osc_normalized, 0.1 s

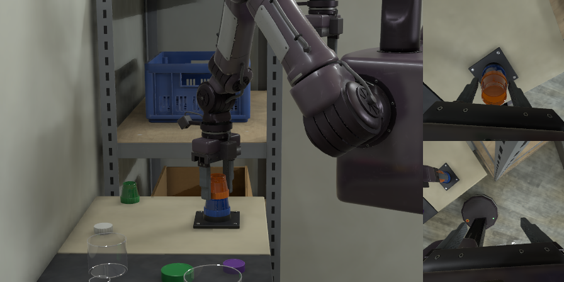R 301 -225 323, 0 0 -100, 0 -100 0, 110. L 436 18 72, 0 0 -100, -17 -99 0, 61. Base. Camera -328 1260 504, 52 -83 -21, -85 -53 -1

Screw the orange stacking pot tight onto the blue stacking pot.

[0.000, 0.000, 0.000, 0.000, 0.000, 0.000, -1.00, -0.003, -0.003, 0.001, 0.001, 0.001, 0.221, -0.11, 0.000, 0.000, 0.000]
